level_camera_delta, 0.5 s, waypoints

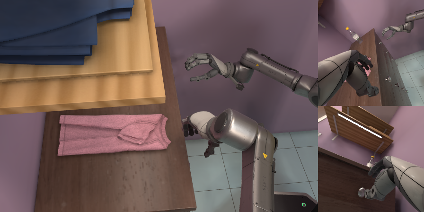R 140 1051 1032, -93 29 -23, -33 -93 14, 48, tips 13 19 134, 25 82 135, 6 83 135, -11 84 132. L 129 865 580, -7 100 -1, 43 2 -90, 64, tips 12 -11 134, 25 -91 135, 7 -91 135, -11 -91 132. Base. Camera 1150, 1 77 63, 100 -1 0

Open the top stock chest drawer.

R462537495480516523501t500500500r500500500 L500500500500500500499t500500500i500500500m500500500r501500500 B500500500
